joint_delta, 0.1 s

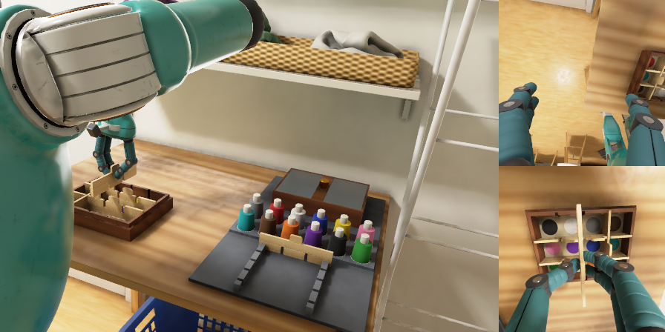R joints 108 36 -98 98 98 -62 -4, 428 7 108, -3 8 -100, 8 99 8, 0, tips 0 -9 144, 12 7 146, -12 7 146. L joints 118 86 -110 110 -75 71 -48, 442 327 209, 0 0 -100, 0 -100 0, 126, tips 0 75 145, 12 -74 147, -12 -74 147. Torso joints 459. Base. Camera -318 -494 498, 90 22 -38, 27 -96 8

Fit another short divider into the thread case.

R488476498478488507504500t500523487i500482490m500483491
